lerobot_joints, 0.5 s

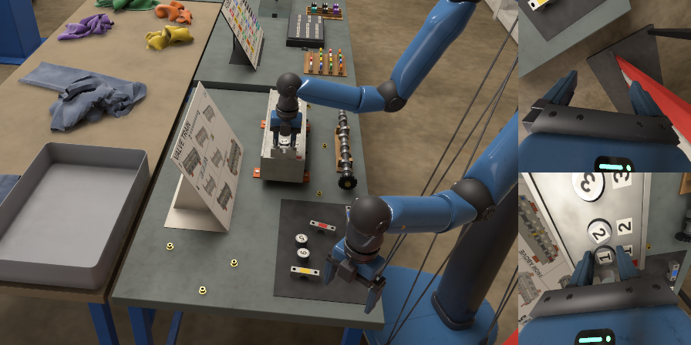R joints 8 16 88 0 -105 -79, 530 -280 131, 0 0 -100, -94 33 0, 42. L joints 15 27 85 0 -112 18, 573 349 208, 2 0 -100, -55 83 -1, 94. Torso joints 806. Base. Camera 947 931 1057, -21 -75 -63, -97 24 4
{"right_j1.pos": 8.1, "right_j2.pos": 16.4, "right_j3.pos": 88.3, "right_j4.pos": -0.1, "right_j5.pos": -104.6, "right_j6.pos": -79.0, "right_grip.pos": 45, "left_j1.pos": 15.2, "left_j2.pos": 27.5, "left_j3.pos": 85.4, "left_j4.pos": 0.2, "left_j5.pos": -111.9, "left_j6.pos": 18.3, "left_grip.pos": 100, "t1.pos": 805.9, "forward.pos": 0.0, "left.pos": 0.0, "turn_left.pos": 0.0}

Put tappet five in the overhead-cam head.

{"right_j1.pos": 8.0, "right_j2.pos": 17.0, "right_j3.pos": 91.0, "right_j4.pos": 0.0, "right_j5.pos": -107.9, "right_j6.pos": -78.9, "right_grip.pos": 49, "left_j1.pos": 15.2, "left_j2.pos": 27.5, "left_j3.pos": 85.4, "left_j4.pos": 0.2, "left_j5.pos": -111.9, "left_j6.pos": 18.3, "left_grip.pos": 100, "t1.pos": 806.0, "forward.pos": 0.0, "left.pos": 0.0, "turn_left.pos": 0.0}
